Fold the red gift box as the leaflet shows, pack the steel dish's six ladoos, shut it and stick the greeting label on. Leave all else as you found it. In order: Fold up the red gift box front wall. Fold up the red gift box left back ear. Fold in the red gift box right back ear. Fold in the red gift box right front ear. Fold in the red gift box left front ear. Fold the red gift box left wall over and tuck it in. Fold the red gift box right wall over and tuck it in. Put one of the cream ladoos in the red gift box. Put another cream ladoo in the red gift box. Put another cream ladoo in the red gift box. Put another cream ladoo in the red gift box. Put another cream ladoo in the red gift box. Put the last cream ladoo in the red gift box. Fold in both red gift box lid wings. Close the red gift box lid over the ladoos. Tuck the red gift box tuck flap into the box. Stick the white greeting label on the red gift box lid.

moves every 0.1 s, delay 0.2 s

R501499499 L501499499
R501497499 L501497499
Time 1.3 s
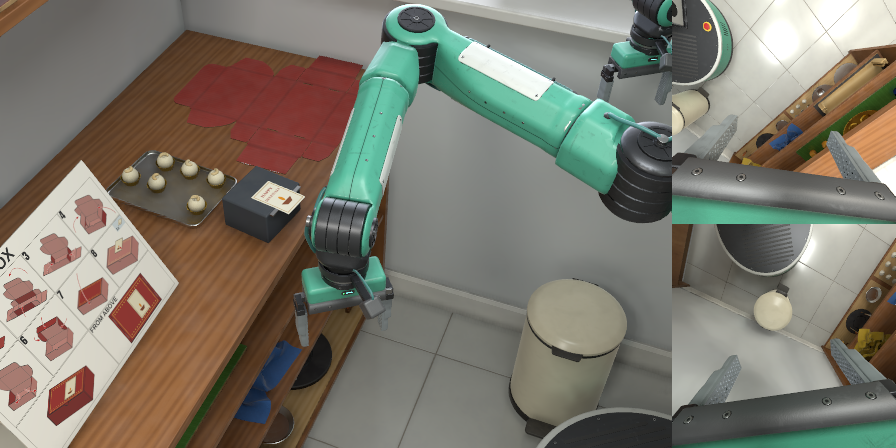C543 R635726572501600499403501475110e721682605 L501741451500600501403501475110e529670536

R501491499e500493500 L501491499e501493502
R502484499e500485500 L502483499e501484502
R502477499e500478500 L502477499e501477501
R502473499e500476500 L502472499e502476502
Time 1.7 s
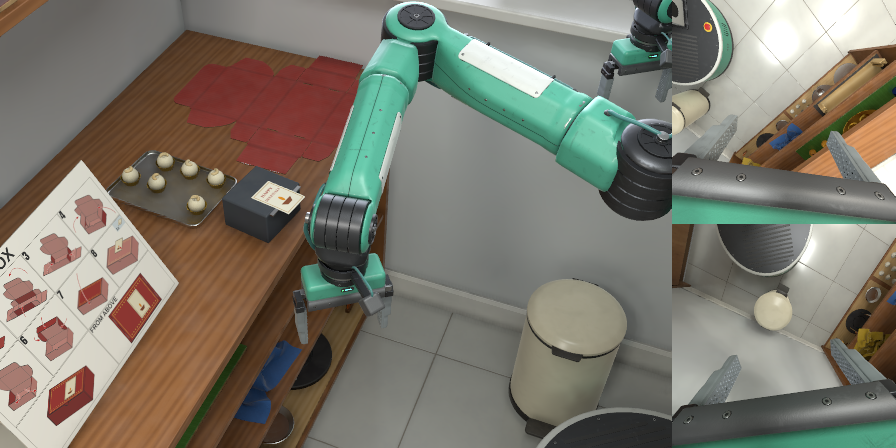C543 R635724572501600499403501475110e721681605 L501738451501600501403501475110e529669537

R501471499e499475500 L501471499e502477502
R501475499e499478500 L501475500e502479502
R501481499e499482500 L501480500e501482501
R501481500e500482500 L501480499e501481501
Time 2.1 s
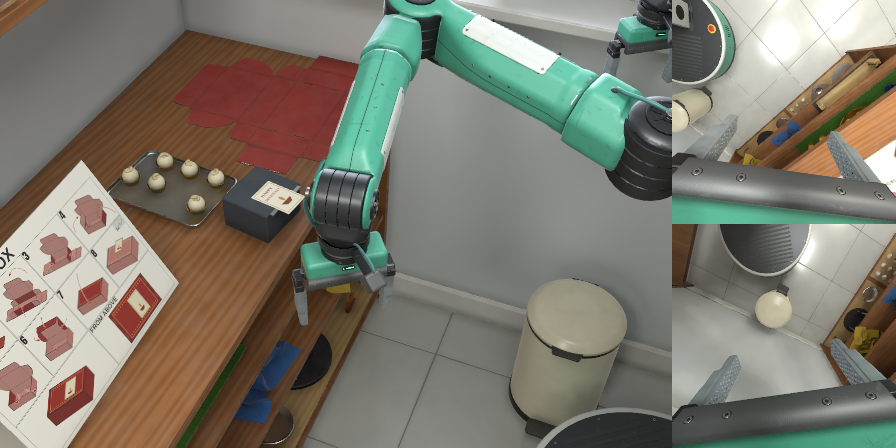C543 R635712572501600499403501475110e721669605 L501726451501600501403501475110e530656537

R502482500e500483500 L501481499e501482501
R502482499e500484500 L501482499e501484501
R502484499e499485500 L502484499e501485502
R501482499e499483500 L502483499e501483502
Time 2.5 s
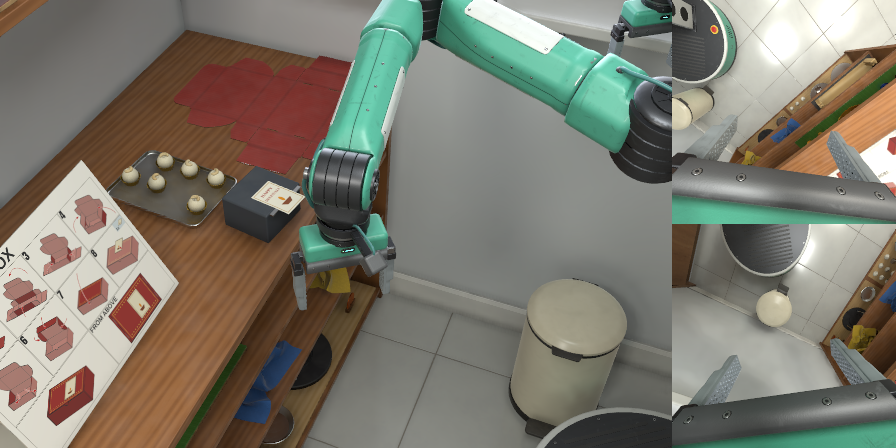C543 R635705572501600499403501475110e721663605 L501720451501600501403501475110e530650537

R501484499e500483500 L501484499e500483501
R501491499e500489500 L501490499e500489501
R502497499 Le501496502
hold
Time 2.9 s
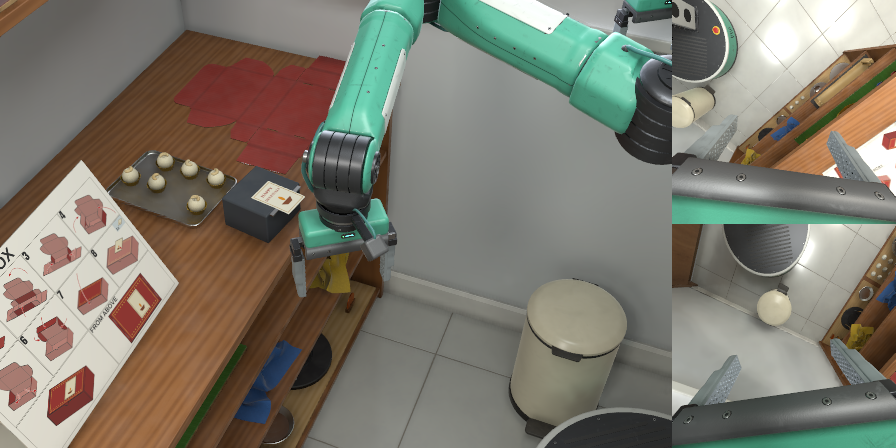C543 R635698572501600499403501475110e721655605 L501713451500600501403501475110e529643537

hold
hold
hold
hold
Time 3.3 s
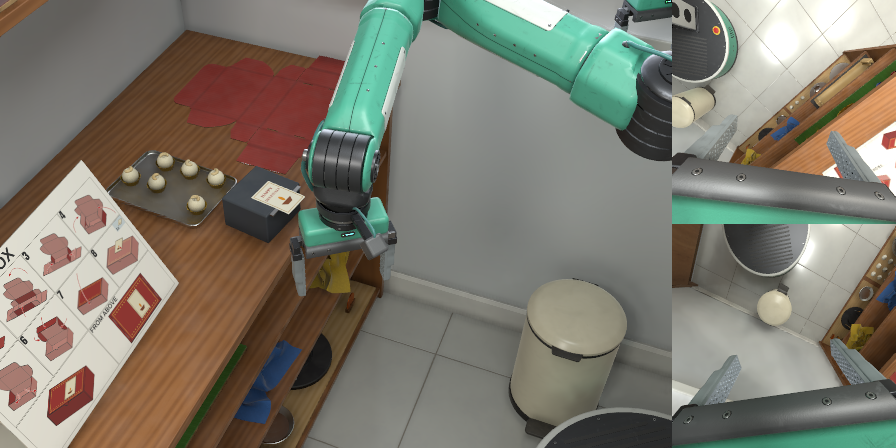C543 R635698572501600499403501475110e721654605 L501713451501600501403501475110e529642537

L502499499
L502499500
L502500501500499500500
L503501502e503506505
L504501502499499499500e504508506
L504501502499498499500e504509506
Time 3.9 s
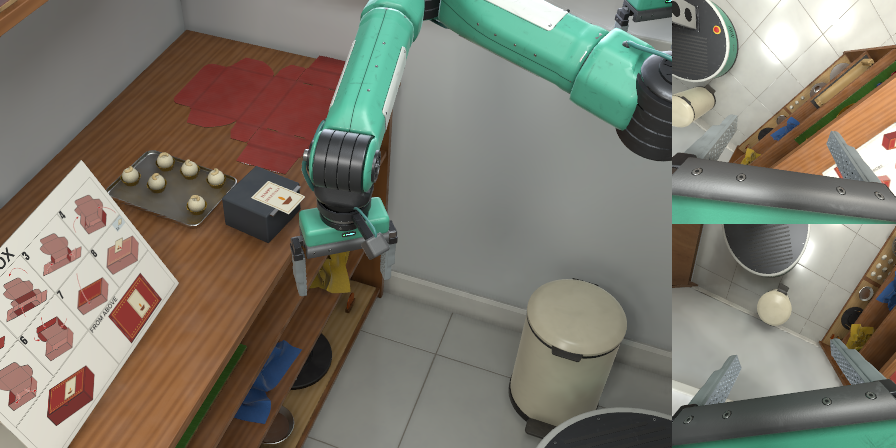C543 R635698572501600499403501475110e721654605 L501713452501600501403501474110e529642537

L504502503e504510506
L505503504499498499500e506512509
L505504504499498499500e506515509
L506504504499497499500e506515508
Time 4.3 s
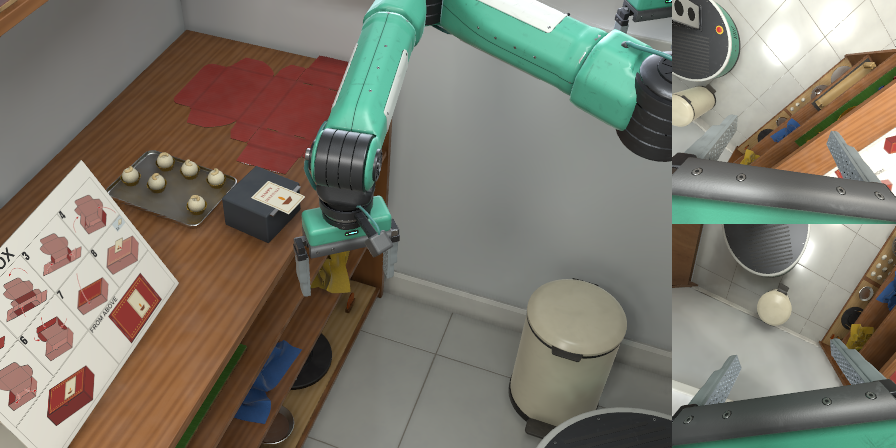C543 R635698572501600499403501475110e721654605 L503715453502600499404502472110e531646539

L507505504499497498500e506516507
L508506505499497498500e508517510
L509507505498496498500e509520509
L510508504498496498500e510523510
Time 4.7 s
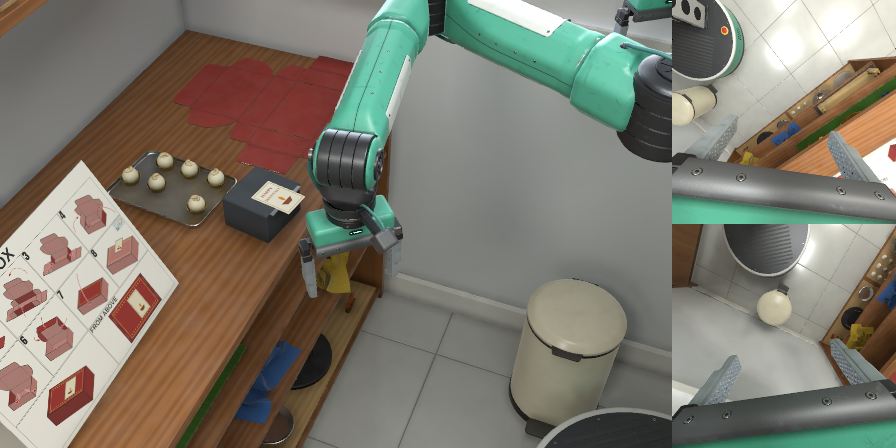C543 R635699572501600499403501475110e721655605 L505717455505600498405504468110e533652542

L511509504498496498500e510525508
L512509504498495497500e511524509
L513512504498495497500e512526509
L514512503497495497500e514528509
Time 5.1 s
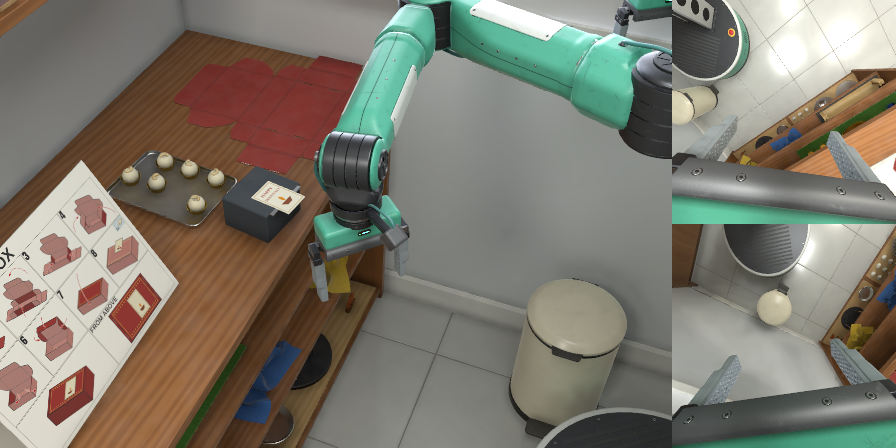C543 R635699572501600499403501475110e721654605 L509722458509599494408506461110e537664546

R501499499 L516513502497494497500e514531506
L517514501497493496500e515533505
L519514500496493496500e516533503
L521515499496493496500e518535503
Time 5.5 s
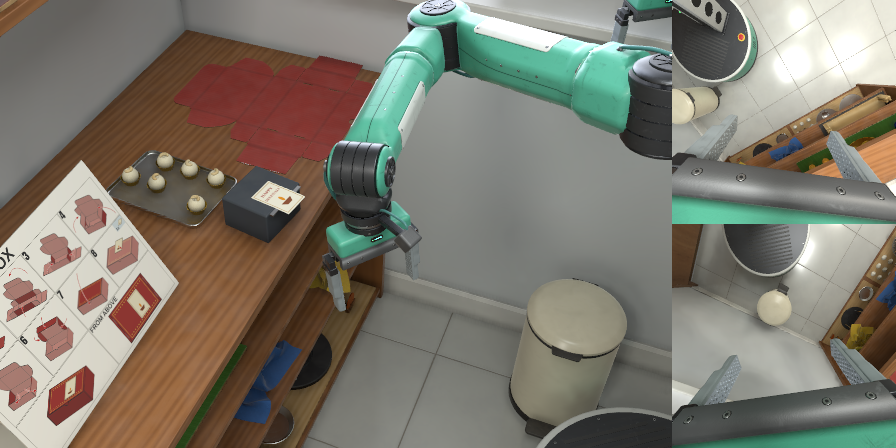C543 R635698572501600499403501475110e721654605 L515727459514599491412508454110e541673548

L522516497496493496500e519537501
L524516495495492496500e520538498
L525516493494492495500e522539497
L526515489493493495500e523540494
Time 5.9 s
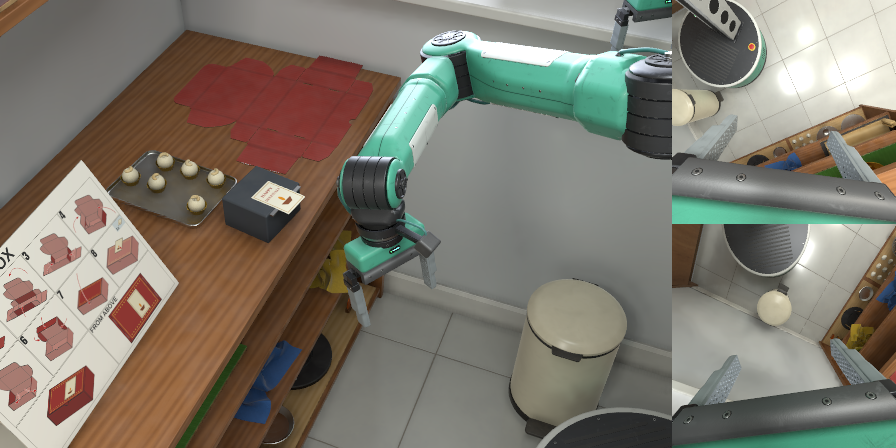C543 R635698572501600499403501475110e721654605 L523734458521597487418510444110e548688549

L525512486493494495500e523540491
L523508482491496495500e523540487
L520503477489500494500e523540484
L514496472487505493500e522539481
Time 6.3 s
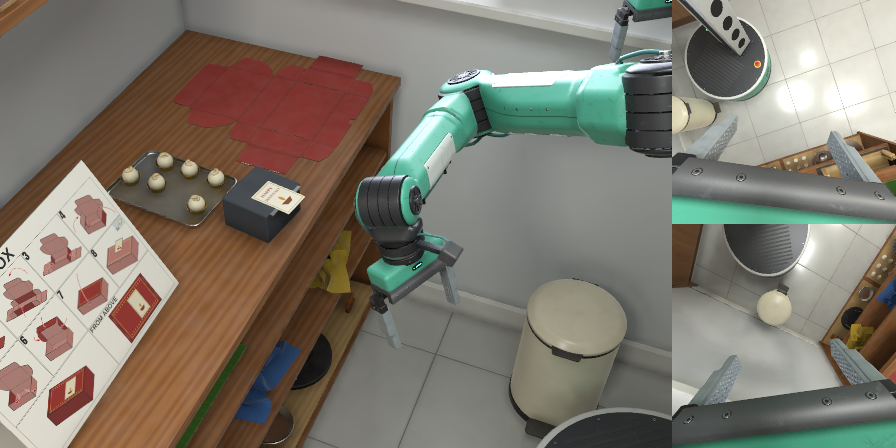C543 R635698572501600499403501475110e721654605 L533740454530593479424509435110e557705546

L505486467485512492500e519537477
L494475464482519489500e517535473
L482462464479526484500e515534469
L471449468476531478500e513532466
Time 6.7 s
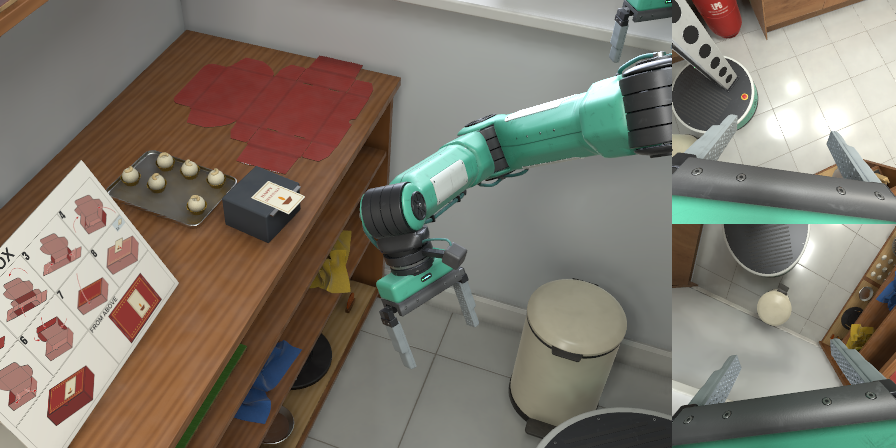C543 R635698572501600499403501475110e721654605 L537735439536580452416505446110e567725534

L462437477473535473500e512530463
L456428490471535468500e511528461
L453424506468531463500e510525459
L453425523464527460500e510523457
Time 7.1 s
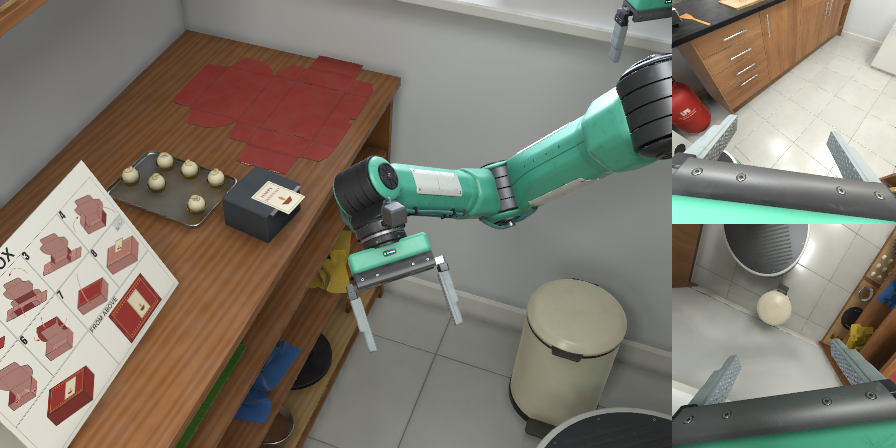C543 R635698572501600499403501475110e721654605 L524715429528548417405523481110e571735523

L454430541460522458500e512522455
L458438559457517458500e513520453
L463448576453511458500e512517451
L470462592449506459500e513515449
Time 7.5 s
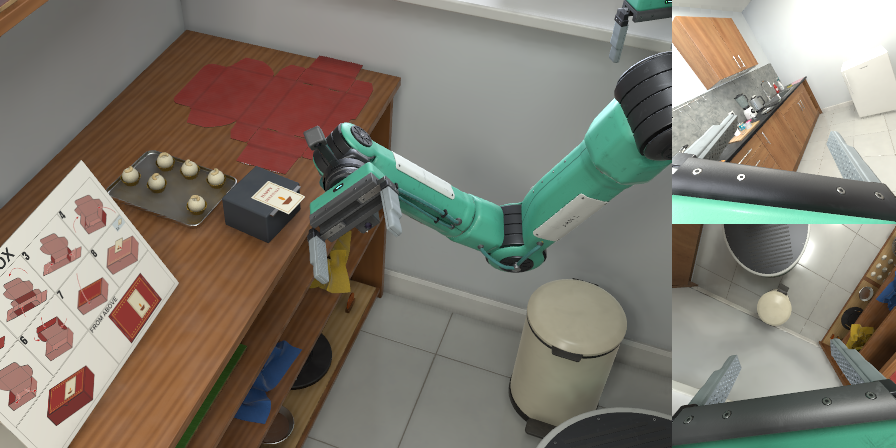C543 R635698572501600499403501475110e721654605 L501682445500479402433573484110e576747500

L478480606445500462500e513512447
L489502616442496467500e512508446
L503526624438494474500e513505445
L520549625438496482500e513502446
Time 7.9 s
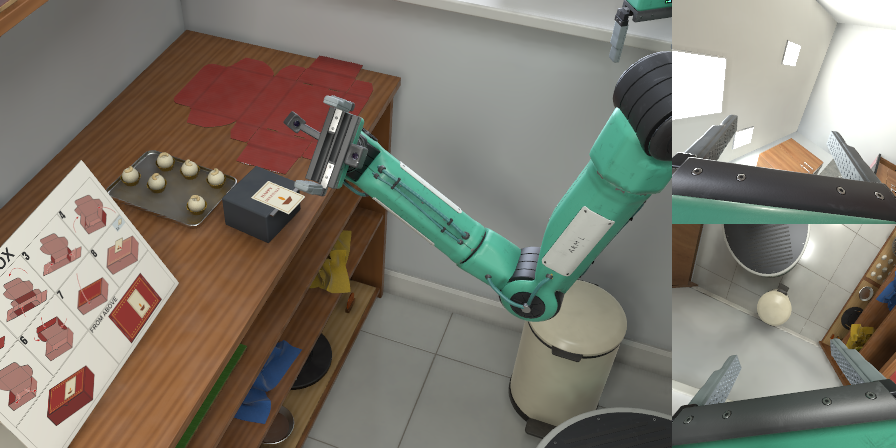C543 R635698572501600499403501475110e721654605 L491672482473429435472571435110e580751484

L539567620444504491500e511499451
L556571607460522497500e508497461
L564558585482539496500e505497476
L560536562500547492500e502498490
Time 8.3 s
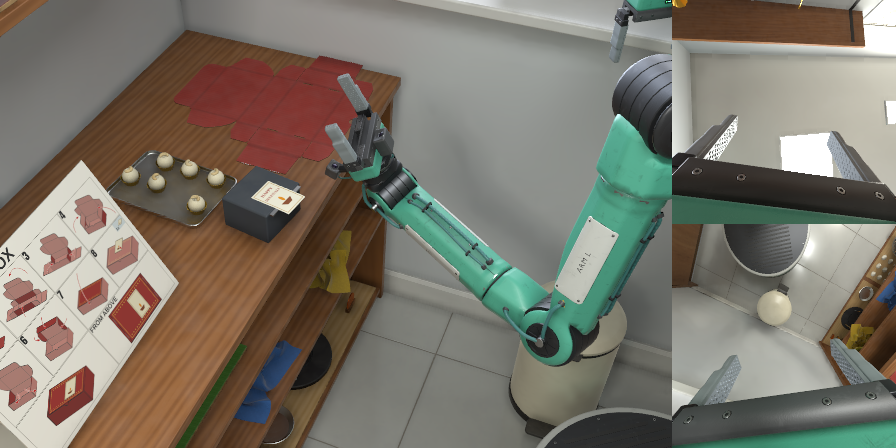C543 R635698572501600499403501475110e721654605 L505698538455412512474501403110e588753459

L549516543511547490500e499500500
L542506532515546488500e497500505
L538501526516544487500e497501506
L537499523517543486500e497501508
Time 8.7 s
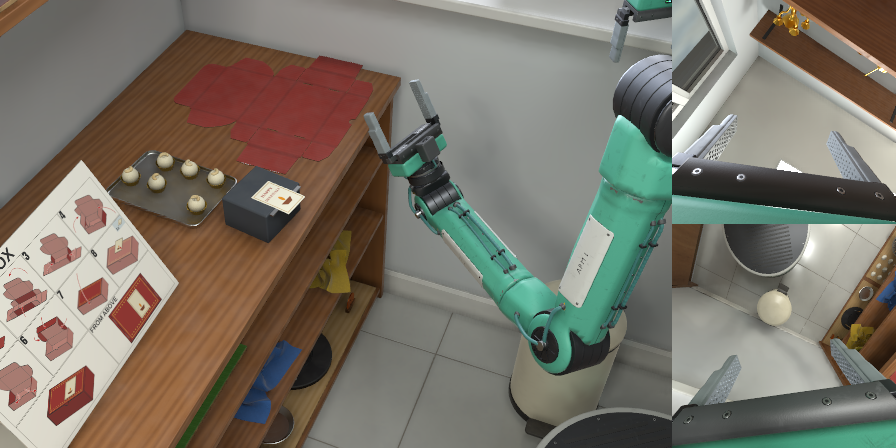C543 R635698572501600499403501475110e721654605 L524709558458415532426512434110e589752457

L537498521517542486500e498501509
L537498520517542486500e498500509
L537498518516543486500e498501508
L537498516515542486500e498501507
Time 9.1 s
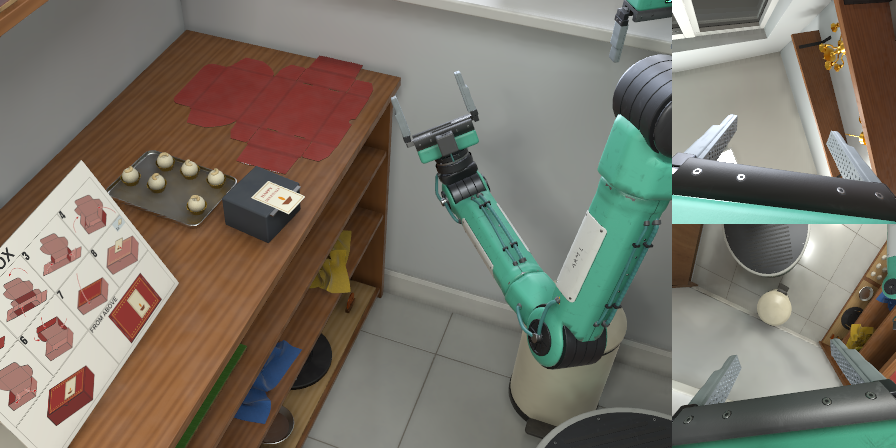C543 R635698572501600499403501475110e721654605 L539709568462414535408539496110e589753459

L538498515515542485500e499501508
L539497513515542485500e499501508
L539497512514542485500e499501508
L538498511513542485500e499500507
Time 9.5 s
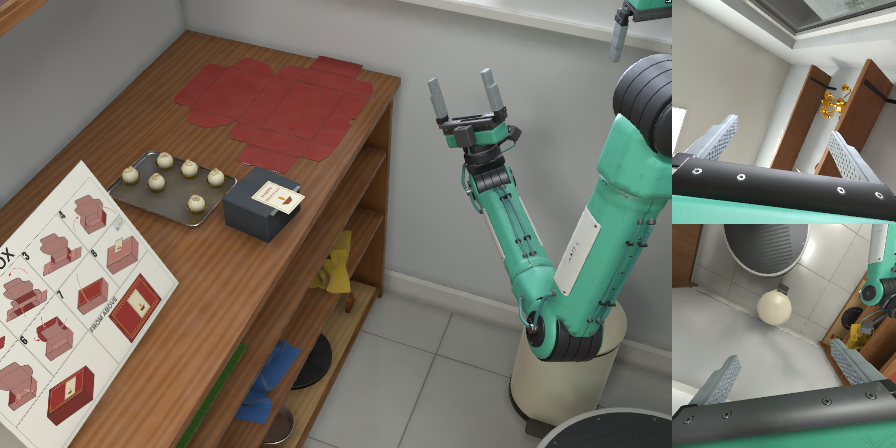C543 R635698572501600499403501475110e721654605 L555709575466414538436550558110e588753462

L538498509513542485500e499500508
L539497509512542485500e498500508
L541496510511543484500e495500510
L544496515508545484500e490499512
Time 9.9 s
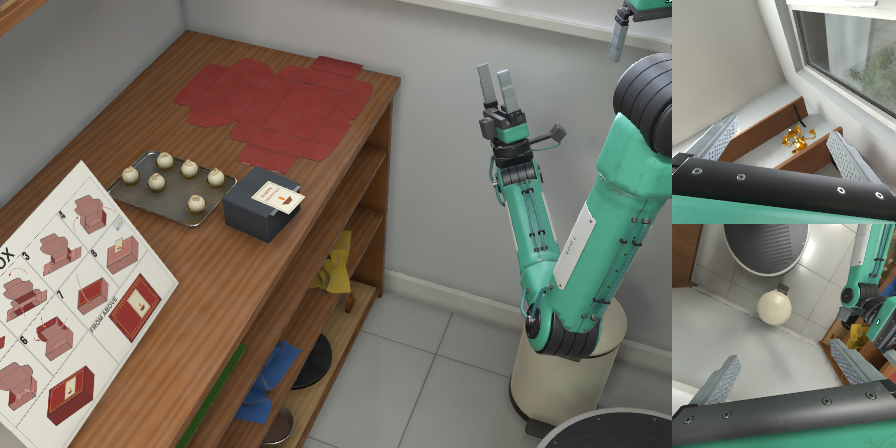C543 R635698572501600499403501475110e721654605 L571708580471413540495543590110e588753465

L551496530499546487500e476496519
L551499548485534499500e456490526
L540507554474515516500e445483528
L527514548473500529500e444479523
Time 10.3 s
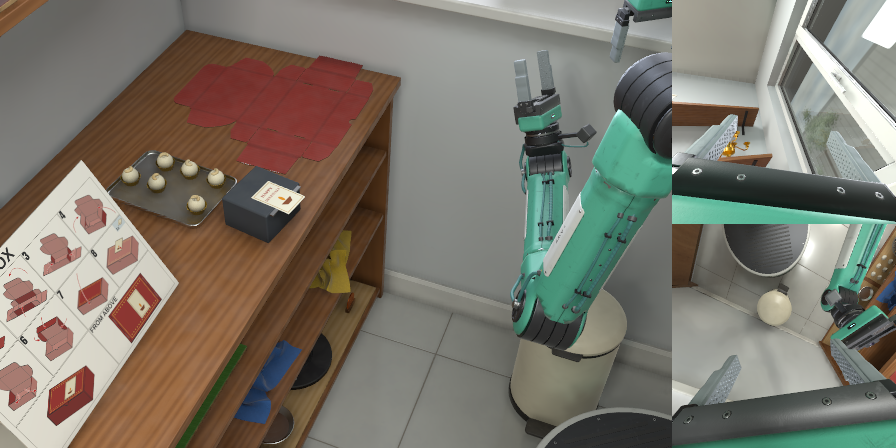C543 R635698572501600499403501475110e721654605 L591707591482416552558533574110e584753470

L517518537477494536500e450477518
L512520528481494538500e456477515
L508522522483495539500e459475513
L505525517485496540500e461474512
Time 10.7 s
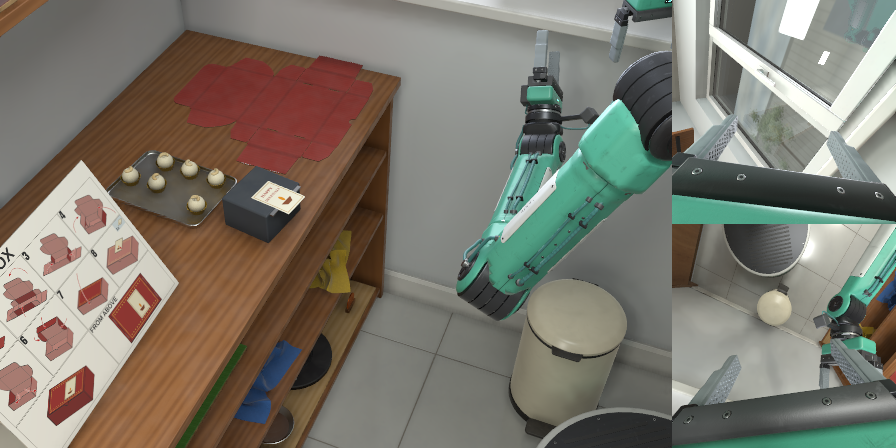C543 R635698572501600499403501475110e721654605 L602713610512439579536576553110e562745479

L503527512488498540500e464473511
L500528508489500539500e466473510
L497529503490503538500e468472508
L495529498491505538500e470472506
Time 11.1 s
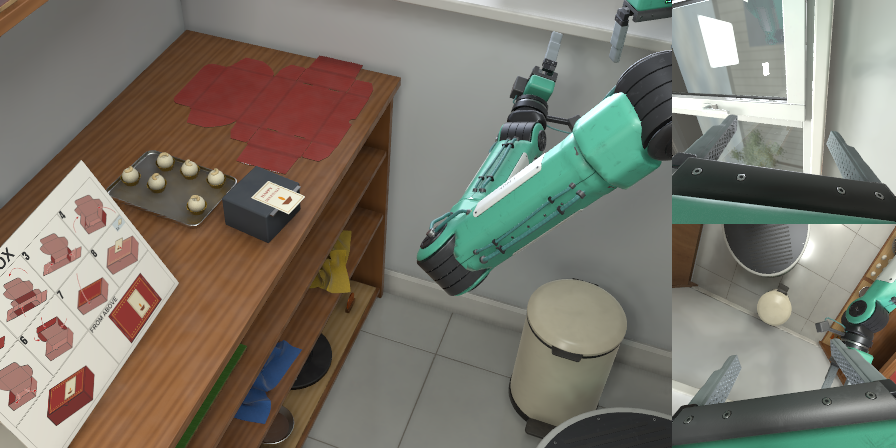C543 R635698572501600499403501475110e721654605 L604724617534471589484592536110e546735484

L492530494492507537500e472470506
L491529490492510536500e473470505
L488529486492512535500e475469505
L488528481492515534500e476468505
